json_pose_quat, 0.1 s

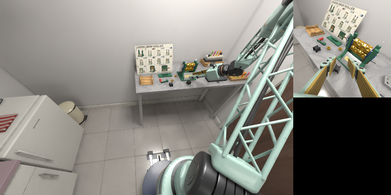R 818 -355 114, 65 41 -64, 60 -79 10, 52. Base. Camera 57 201 741, 64 -8 -76, -12 -99 0
{"arm": {"position": [0.818, -0.355, 0.114], "rotation": [0.091, -0.850, -0.310, -0.415], "gripper": 0.052}, "base": [0.000, 0.000, 0.000]}

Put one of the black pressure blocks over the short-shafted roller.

{"arm": {"position": [0.802, -0.354, 0.097], "rotation": [0.094, -0.862, -0.241, -0.437]}}
